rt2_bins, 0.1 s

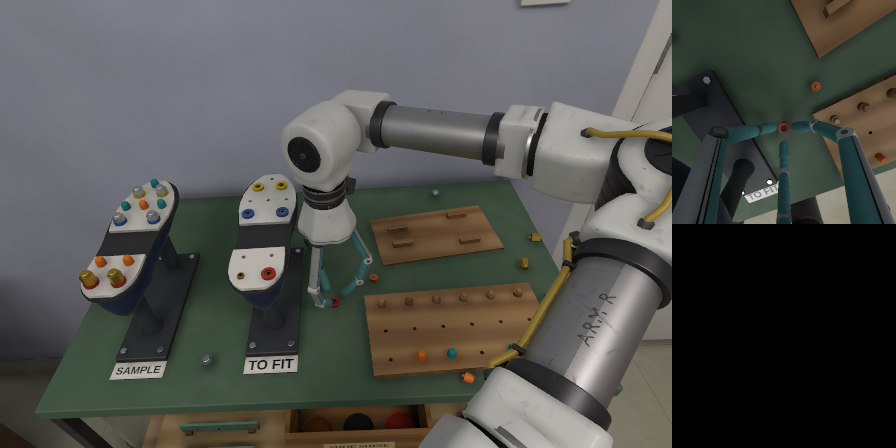R 532 -145 30, -2 1 -100, -82 -57 1, 27, tips 0 -20 200, 17 10 200, -17 10 200. Base. Camera 87 -177 590, 74 3 -67, -2 -100 -6

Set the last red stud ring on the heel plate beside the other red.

0 128 128 127 128 128 128 216 128 128 128 128 128 128 128 128 128 128 128 128
